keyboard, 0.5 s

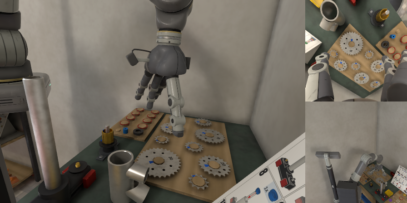R 30 168 414, -5 100 -3, -36 1 93, 152, tips 0 -93 176, 30 125 157, 0 90 178, -30 125 157. Camera 320, 1 31 95, 100 -4 0

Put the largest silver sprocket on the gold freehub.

> f6 s21 i1 q6 l2
